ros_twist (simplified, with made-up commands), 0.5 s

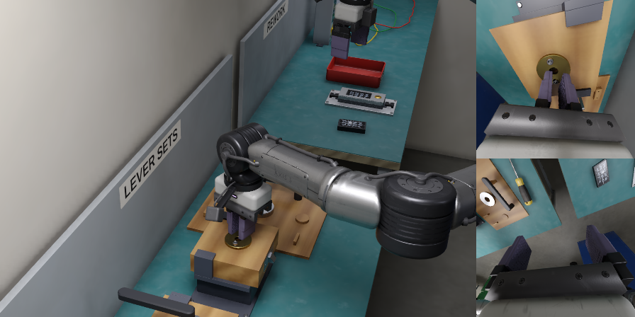R 516 38 314, 0 0 -100, 0 -100 0, 94. L 483 530 120, 0 0 -100, 99 -12 0, 15. Camera -11 1336 861, 45 -72 -53, -84 -55 3

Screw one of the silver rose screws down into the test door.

right_twist: {linear: {x: 0.000, y: 0.000, z: 0.000}, angular: {x: 0.00, y: 0.00, z: 0.00}}
right_gripper: {position: 0.094}
left_twist: {linear: {x: -0.001, y: 0.000, z: -0.001}, angular: {x: 0.00, y: 0.00, z: 0.02}}
left_gripper: {position: 0.000}
